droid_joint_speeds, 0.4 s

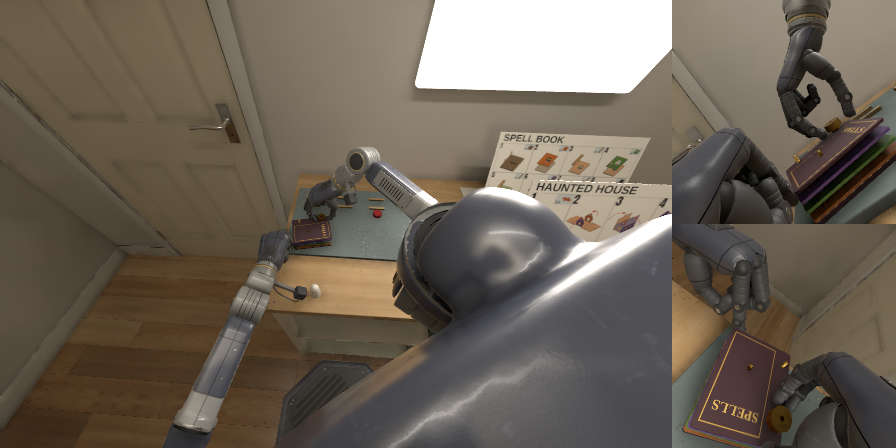R joints 78 54 -76 89 77 -73 -43, 471 -329 70, -1 0 -100, 71 70 -1, 35, tips 15 22 125, 24 72 126, 7 72 125, -10 40 66, -21 39 60. L joints 2 19 -58 80 -7 -13 24, 470 -200 52, 43 -51 -74, -48 57 -67, 0, tips 21 -44 80, 18 -46 124, 6 -43 74, -10 -40 66, -22 -39 60. Torso joints 573. Base. Head -41 52. Camera 89 -52 627, 46 -41 -79, -66 -75 0

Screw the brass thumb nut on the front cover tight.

[-0.68, 0.41, 0.09, -0.96, 0.71, -0.83, -1.88, 0.63, 0.000, 0.000, 0.000, 0.000, 0.000, 0.000, 0.000, 0.000, 0.000, 0.000, 0.000, 0.000, 0.000, 0.000, 0.000, 0.00, 0.00, 0.00, 0.01, 0.00, 0.00, 0.00, 1.00, 0.000, 0.000, 0.000, 0.000, 0.000, 0.000, 0.000, 0.000, 0.000, 0.000, 0.000, 0.000, 0.000, 0.000, 0.000, -0.001, 0.000, 0.000, 0.000, 0.00, 0.00]
